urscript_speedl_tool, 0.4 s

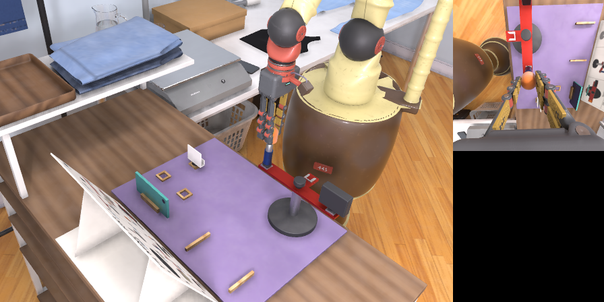R 150 674 933, 0 100 0, -72 0 -69, 33. Camera 1741, 3 62 78, 100 -5 0

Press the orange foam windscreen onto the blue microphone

speedl(in_tool([0.001, 0.000, 0.048, -0.01, 0.01, 0.00]), a=5)
rq_move(207)
